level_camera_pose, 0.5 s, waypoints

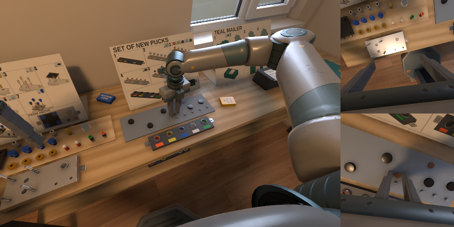R 20 538 468, 0 100 0, 83 0 56, 28. L -380 304 154, 0 100 0, 96 0 30, 128. Camera 1318, 0 76 65, 100 0 0
R505634367500600500583500556028 L405576288500600500596500530128

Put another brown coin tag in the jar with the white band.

R505635367500600500583500556028 L405576289500600500596500530128
